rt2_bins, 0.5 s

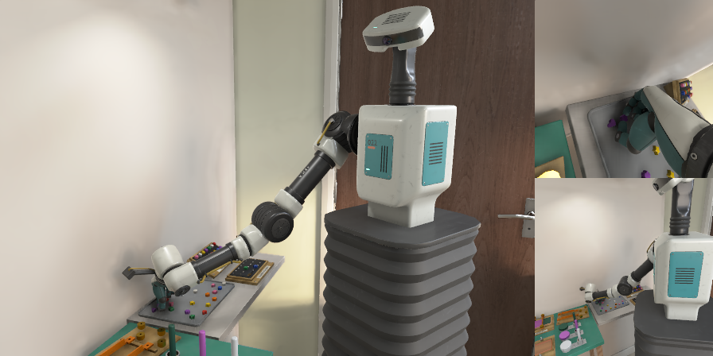R 492 -453 820, -1 -4 -100, -24 -97 4, 4, tips 17 32 106, 18 58 107, 6 43 72, -10 40 64, -22 39 58. Base. Camera 883 671 1445, -56 -80 -19, -82 57 0

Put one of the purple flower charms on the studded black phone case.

0 126 128 143 127 127 126 251 128 127 128 128 128 128 128 129 127 128 129 127 128 129 127 128 128 128
